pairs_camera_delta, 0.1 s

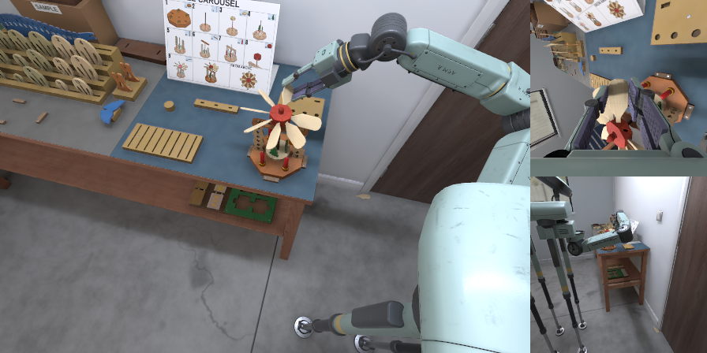R 75 -237 708, -70 18 69, 66 51 55, 33. Base. Camera 1541, 0 -51 -86

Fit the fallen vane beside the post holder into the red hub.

position x=-1 y=+2 z=-1 grip=-5 | base forward=+0 left=+0 turn_left=+0.0
